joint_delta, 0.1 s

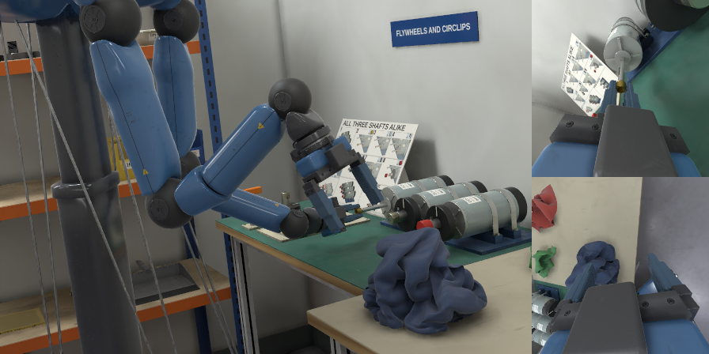R joints 12 6 125 0 -105 33, 506 -306 260, 43 -9 -90, -65 -72 -24, 94. L joints 9 -12 75 -112 -43 55, 453 421 77, 65 75 -9, 22 -30 -93, 16. Torso joints 753. Camera 595 -1547 562, -19 97 -18, 98 17 -11

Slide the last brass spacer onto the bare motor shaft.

L508510491495508503484
